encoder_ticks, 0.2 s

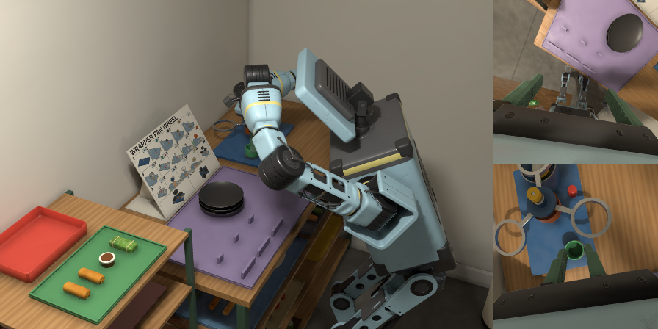R joints 136 62 -113 94 80 -106 137, 479 -501 999, -16 -44 -88, -94 34 0, 32. L joints 147 19 -76 84 -60 115 -104, 425 76 1267, 0 0 -100, 0 -100 0, 110. Torso joints 421. Base. Camera 286 1674 2193, 9 -84 -54, -99 -10 0
3592,2757,760,3119,2963,843,3610,32,3715,2265,1188,3004,1362,3358,861,110,421,0,0,2048

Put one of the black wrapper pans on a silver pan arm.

3589,2735,756,3168,2944,828,3566,28,3714,2265,1187,3005,1361,3356,860,110,422,0,0,2048
